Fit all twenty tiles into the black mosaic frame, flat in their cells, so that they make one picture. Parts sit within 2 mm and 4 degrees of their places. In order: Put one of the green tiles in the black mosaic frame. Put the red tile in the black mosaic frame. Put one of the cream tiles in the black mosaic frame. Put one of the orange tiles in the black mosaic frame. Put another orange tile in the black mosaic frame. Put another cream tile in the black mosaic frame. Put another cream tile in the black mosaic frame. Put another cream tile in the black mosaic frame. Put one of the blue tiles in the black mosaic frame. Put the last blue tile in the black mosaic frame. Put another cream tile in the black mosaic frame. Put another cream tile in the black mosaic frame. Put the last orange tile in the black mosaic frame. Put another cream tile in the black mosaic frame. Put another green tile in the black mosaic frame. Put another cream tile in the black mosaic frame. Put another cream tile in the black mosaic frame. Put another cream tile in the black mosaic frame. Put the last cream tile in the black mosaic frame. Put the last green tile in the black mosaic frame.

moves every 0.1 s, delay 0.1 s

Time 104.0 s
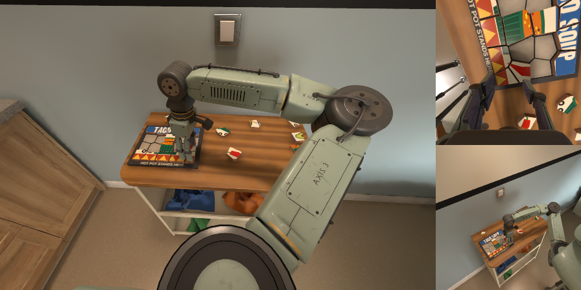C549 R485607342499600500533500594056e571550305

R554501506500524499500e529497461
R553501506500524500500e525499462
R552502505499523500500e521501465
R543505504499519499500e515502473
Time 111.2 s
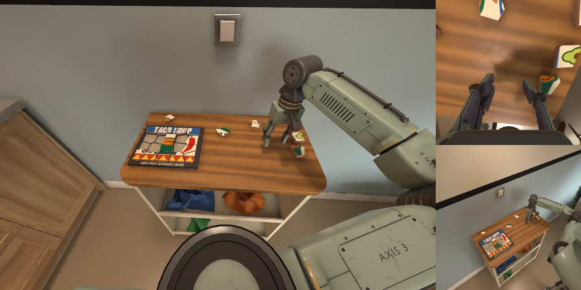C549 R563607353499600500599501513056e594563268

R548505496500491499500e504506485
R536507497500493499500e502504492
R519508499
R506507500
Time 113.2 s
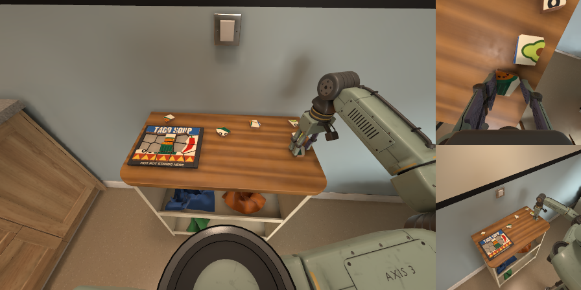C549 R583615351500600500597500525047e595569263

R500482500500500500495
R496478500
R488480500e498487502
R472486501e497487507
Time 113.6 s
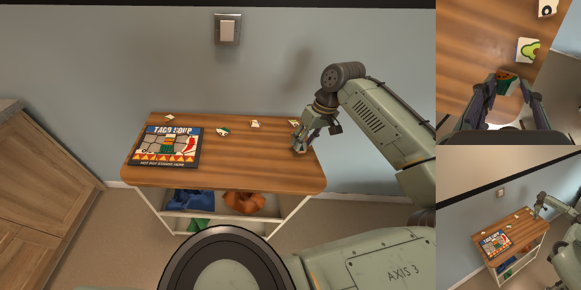C549 R580607351500600500597500524047e594564264

R456493501500501500500e497493510
R444498501e496495515
R441499501500501500500e495496519
R439500501500502501500e493496524
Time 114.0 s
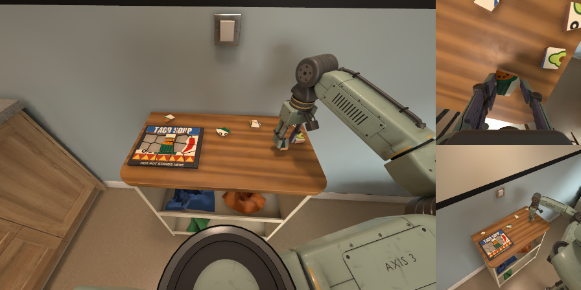C549 R558605352501600500597499523047e593561270

R438500501e491495527
R437500502499501501500e488492531
R438500501499501500500e485491534
R438500501500501500500e482491536
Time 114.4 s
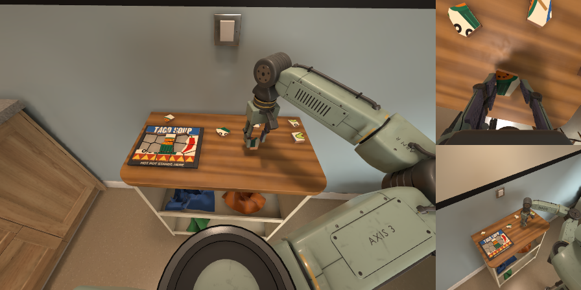C549 R531605352501600500598499521047e587558283

R439499501500501501500e480492536
R437499501500502501500e475491539
R437500502e472491539
R438500502500501501500e468492539
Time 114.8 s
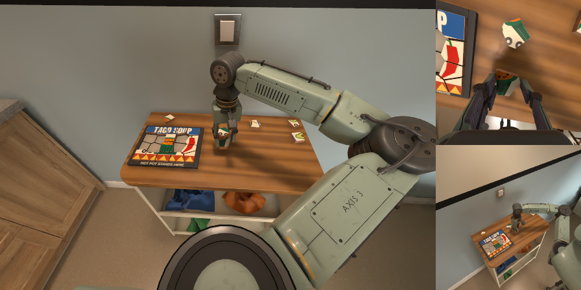C549 R504606353501600500598499519047e576554300

R439500501500501501500e464492538
R438501501e460493537
R441501501500501500500e460493533
R453503502
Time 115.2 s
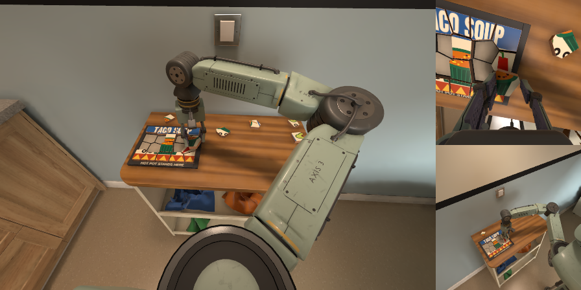C549 R480606353501600500598500518047e564551313

R466505501501501501500
R482506500
R494506500
R500504500
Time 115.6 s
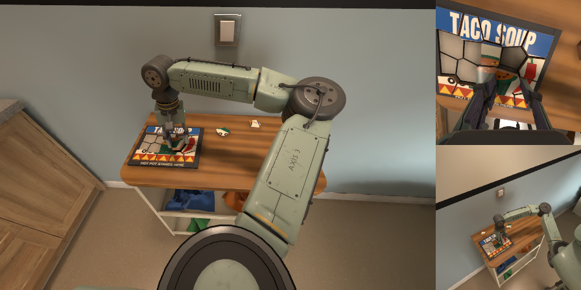C549 R467608353500600500599500516047e552551322

R500502500
hold
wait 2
R501504501
R501507502
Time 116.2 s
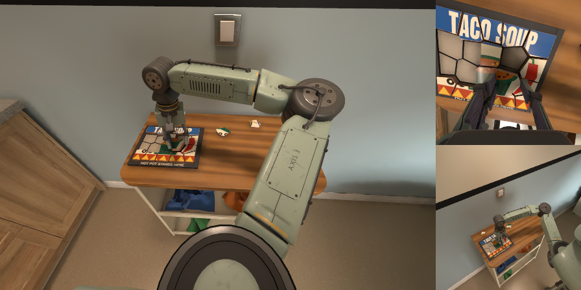C549 R467609353500600500599500516047e552552322

R501508501
R501506500
hold
R500501500500501500510
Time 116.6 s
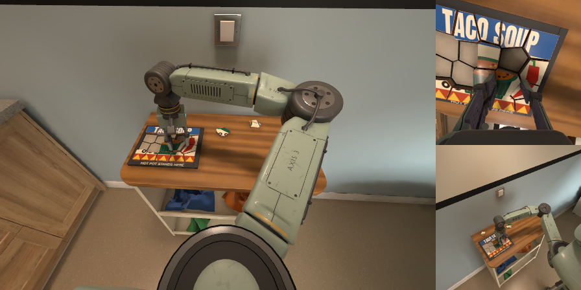C549 R468612354500600500599500516047e553553322

R500501500500501500509
hold
R500500500
hold
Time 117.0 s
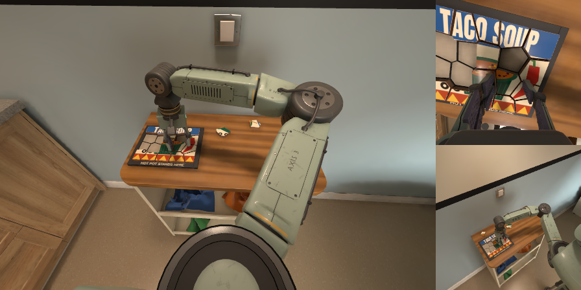C549 R468612354500600500599500516056e553553322

hold
R500495500
R501490500500499500500
R505488501500498500500
R512490502500496500500e507494493
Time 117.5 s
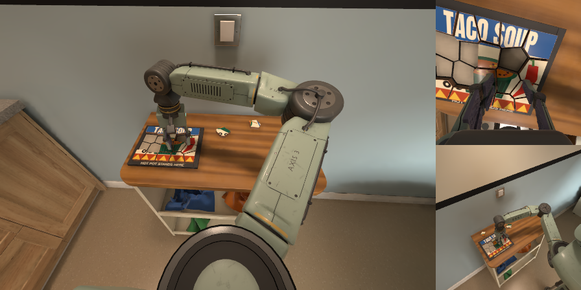C549 R468610354500600500599500516056e553553322

R529493504500489500500e519499486
R545496505500482500500e531507479
R556500507500479500500e537513474
R562501508500477500500e538513469
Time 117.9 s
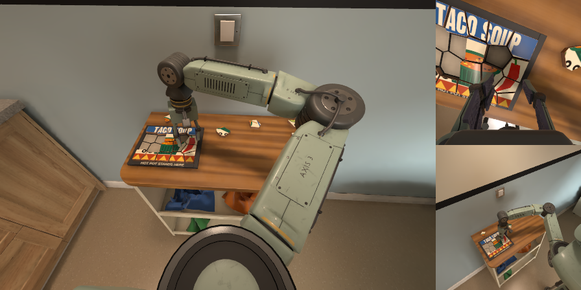C549 R483607356500600500593500536056e566554313

R563500508500476500500
R564500508500476500500
R563500508500476499500e526513470
R564501508500475499500e522508470
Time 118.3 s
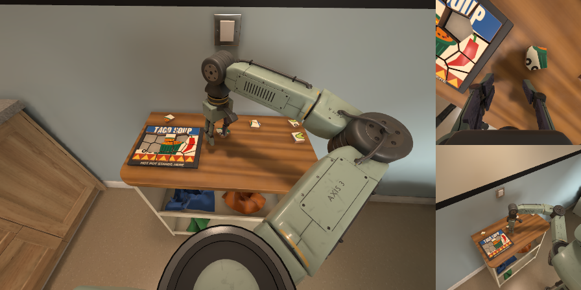C549 R511607359499600500575501566056e580561298

R562500508500476499500e519508472
R564500509501476499500e515497472
R563500509501476500500e512493474
R563500508500476499500e510500479
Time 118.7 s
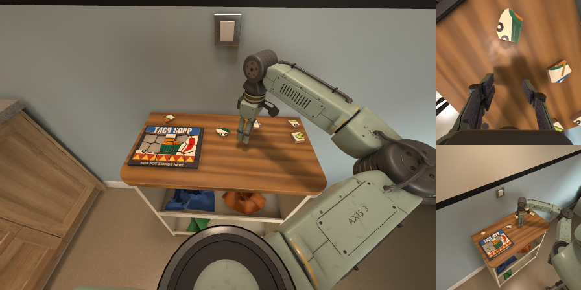C549 R539607363499600500546500589056e587562286

R562500508500475499500e508506484
R564501509501475499500e506506488
R564501509501476500500e504505492
R560502508501477499500e502503497
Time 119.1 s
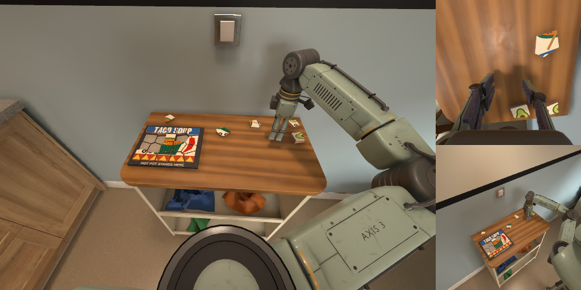C549 R563607366499600500516500599056e589564281

R548505506501481499500
R534508505500486499500
R519510504500492499500
R506509502
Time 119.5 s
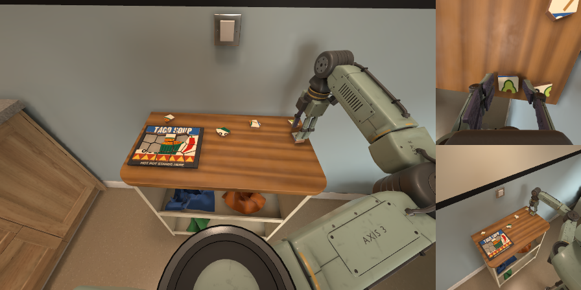C549 R585609368499600500487500599056e590566280

R500506501
R499503501
hold
hold
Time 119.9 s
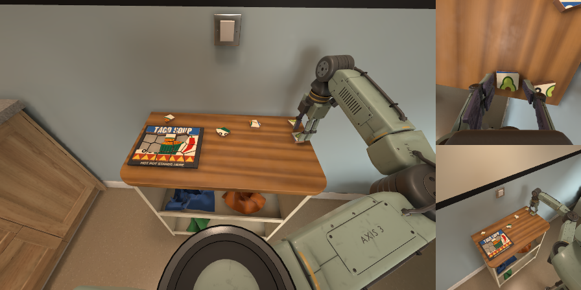C549 R587612369500600500485500599056e590568280

R500500500
hold
R500501500
R500505499500499500500
R501509499
R501509499
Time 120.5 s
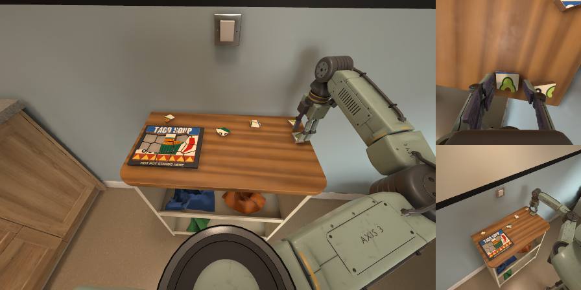C549 R587613369500600500484500599056e591569280

R500507500
R500504500
R500502500500500500488
hold
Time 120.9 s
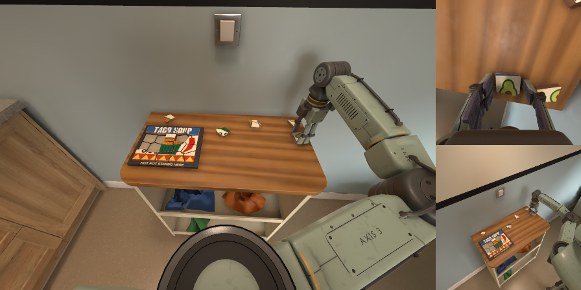C549 R587616369500600500484500599056e591570280

hold
hold
R500499500
R500491500e499491501
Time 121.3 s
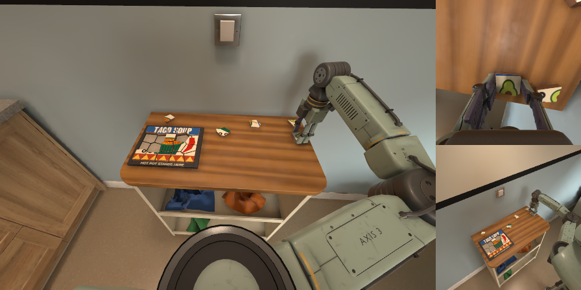C549 R587616369500600500484500599048e591570280

R499482500500501500495
R495478500500502500500
R489480500500504500500
R473486500500509500500
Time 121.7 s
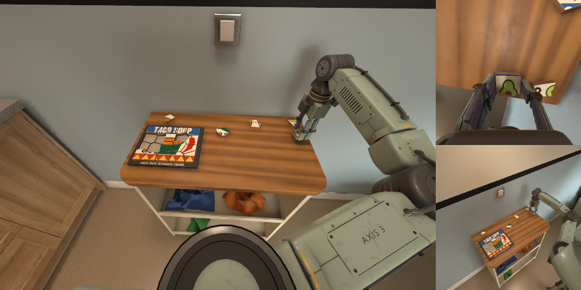C549 R585609369500600500486500599047e590565280

R457493499500514500500e498495503
R446498499500518500500e496493508
R442499499499519501500e495495510
R439500499499520501500e493495514
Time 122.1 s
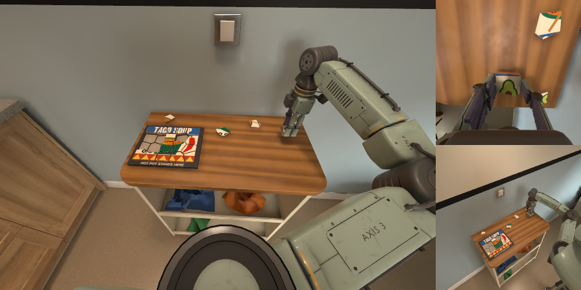C549 R566606368501600500509500600047e588563283

R440500499500520500500e491494517
R439500499500521500500e489494520
R440499499500521501500e487494522
R439500499499521501500e484493525
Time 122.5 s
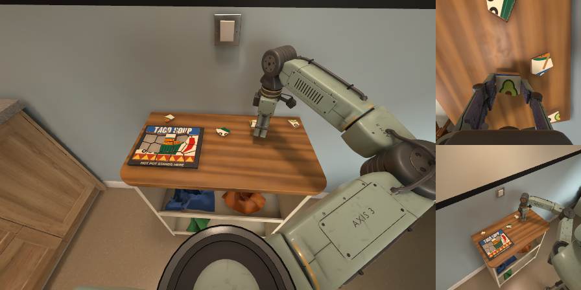C549 R543606368501600500535499594047e585561289

R440500499499520501500e481492527
R440500499500520501500e478491528
R441500499500520500500e476490528
R440499499500520500500e473491529
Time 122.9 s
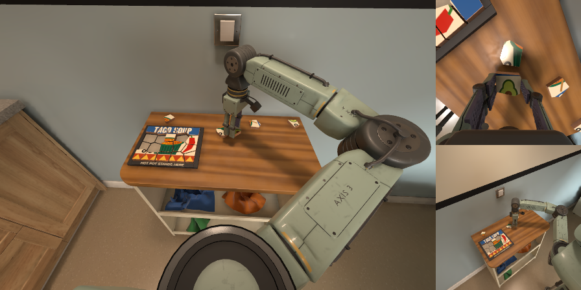C549 R513606367500600500565500576047e574555304

R440499499500520500500e469490529
R439500499500521501500e466489528
R440500499500521501500e463491528
R440500499500521500500e460492527
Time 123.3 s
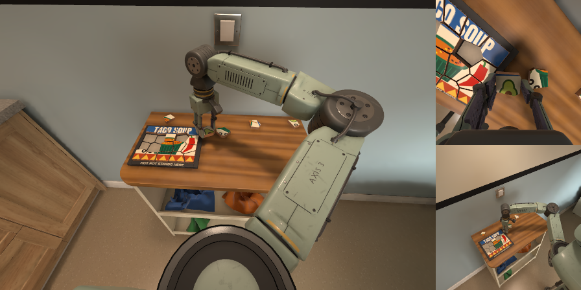C549 R486606367500600500585500553047e558551317

R441500499500520500500e457492525
R440499499500520501500e456493522
R440500499501520501500e453494520
R440501499501520500500e451496518
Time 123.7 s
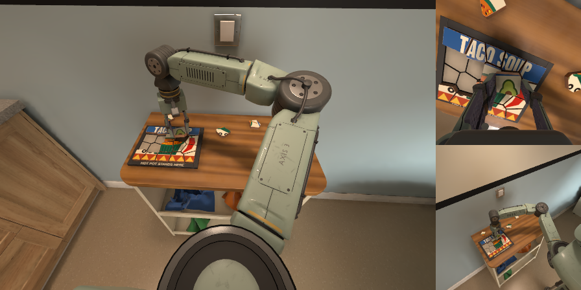C549 R463606366500600499596500528047e544549325

R442501499500520500500e450497515
R454503499500516500500e460499510
R467505500501511501500e472501506
R482506500501506501500
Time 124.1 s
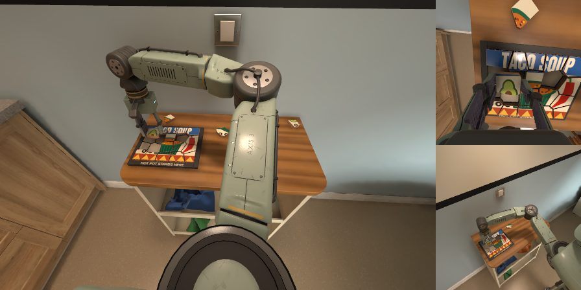C549 R438607365501600500600499499047e520547332

R494506500
hold
R501502501
hold
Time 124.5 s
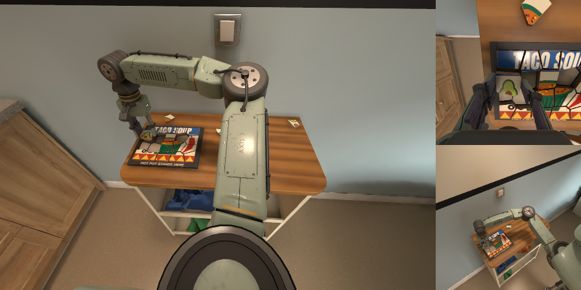C549 R435609365500600500600500496047e519548333

hold
R500500500
hold
R500501500
R501505501
R501509501
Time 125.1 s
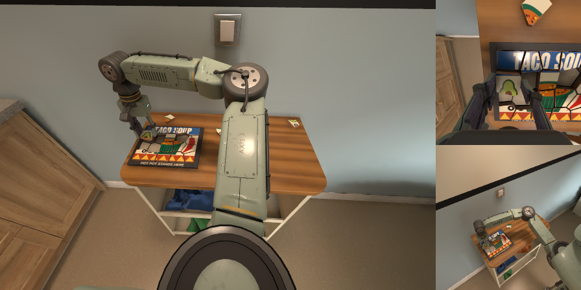C549 R435610366500600500600500496047e519549333

R501509501
R500507501
R500505500
R500503500500501500510
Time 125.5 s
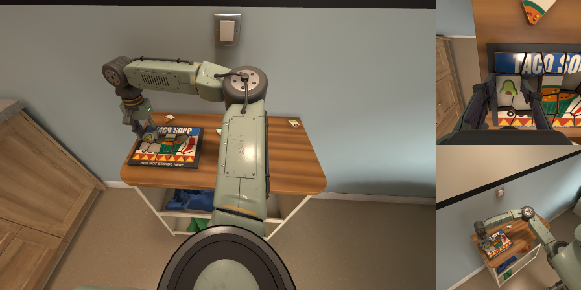C549 R435614366500600500600500496047e519551334

R500501500500501500505
hold
hold
hold
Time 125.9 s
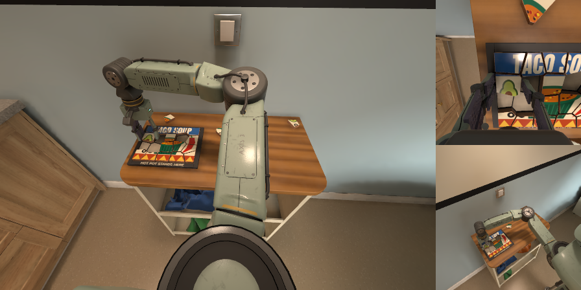C549 R435614366500600500600500495053e519551334

hold
R500493500
R500487501500500500493
R502485504500503500500
R505487511500508500500
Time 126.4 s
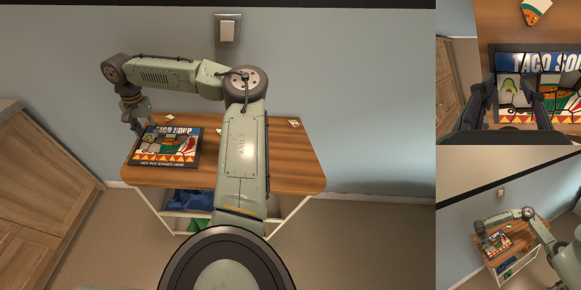C549 R435610367500600500600500494051e519550333

R510492527500519500500e496494499
R516496542500530500500e494497500
R520499551500537500500e491502502
R521502553500539500500e486507505
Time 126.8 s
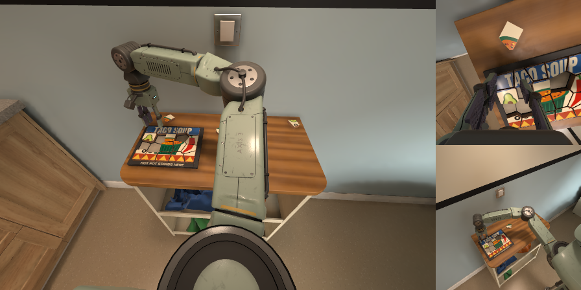C549 R441607383500600500589500454045e517548333

R518505545500534499500e485508504
R512508532500524500500e488508503
R507509518501513500500
R503508507501505500500
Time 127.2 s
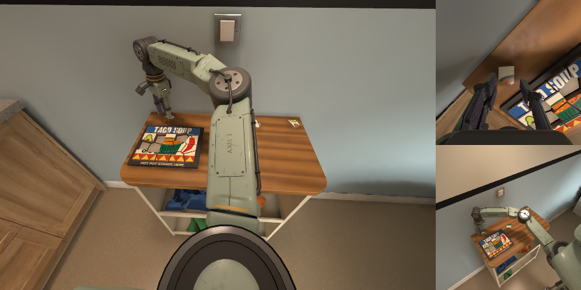C549 R447610398500600499565499424046e512552335

R500505502
R500503500
hold
hold
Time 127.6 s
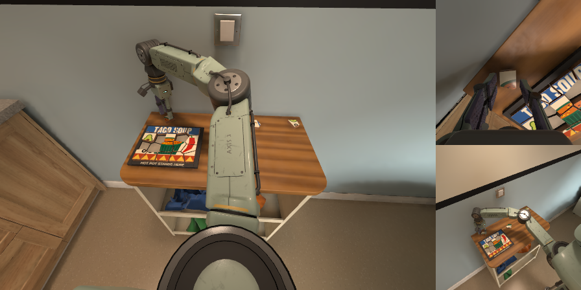C549 R447611398500600500565500424046e512553335

hold
R501505501
R501509502
R501510502
R500508501
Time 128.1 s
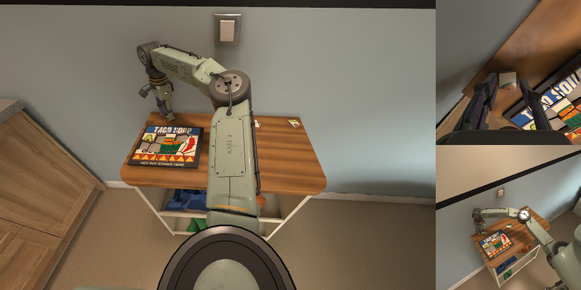C549 R448614399500600500565500424046e512554335

R500504500
R500502500500500500486
hold
R500500500
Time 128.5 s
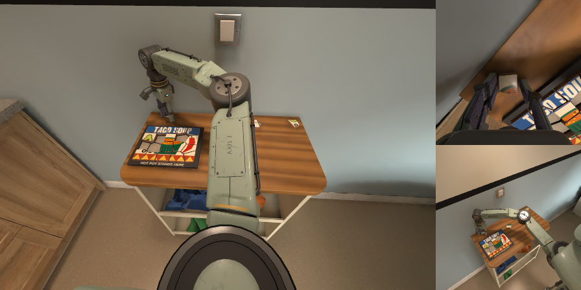C549 R448615399500600500565500424043e512555336

R500500500501501500500
hold
hold
R500500500499500500495
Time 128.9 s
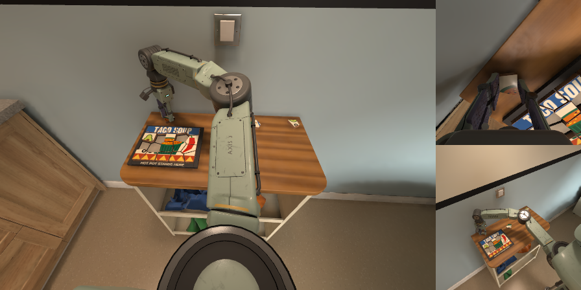C549 R448615399500600500564501423036e513555335

hold
hold
R500490500
R500481499501499500500
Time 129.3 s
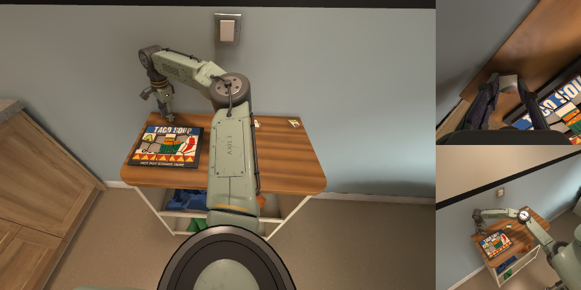C549 R448615399500600499564500423036e512554335

R500478495501497499500
R500480488500492499500e505487496
R498486472499481500500e516485494
R497493455499470500500e528487492
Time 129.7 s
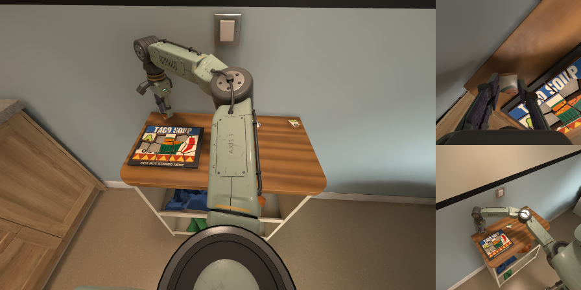C549 R448606395500600501571500430036e516549333

R497498445500464500500e531491492
R497501442499462500500e529501494
R497504450499467500500e522512499
R498506464498477500500
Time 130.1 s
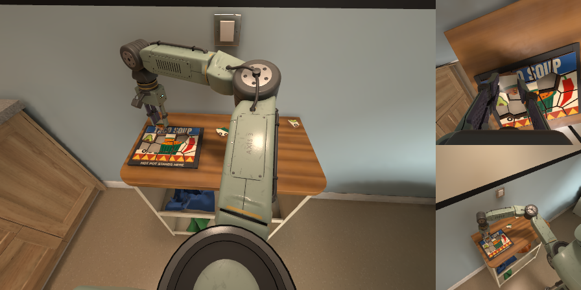C549 R446606374500600501595500470036e526547331

R499506481498488500500
R499506493499495500500
R500505499
R500503500
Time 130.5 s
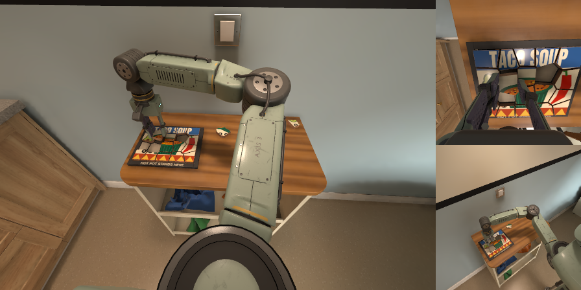C549 R446608364500600500600500492036e530551331

hold
hold
R500504500
R501507501500499500500
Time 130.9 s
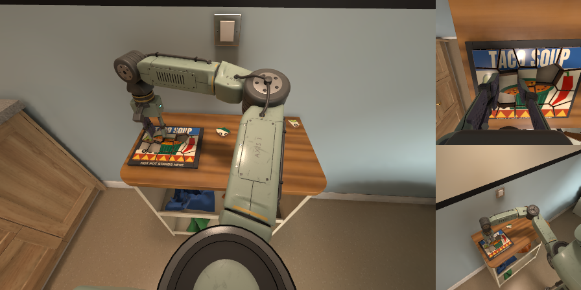C549 R446609364500600500600500492036e530551331

R501507501
R500506500
R500504500
R500502500500500500510
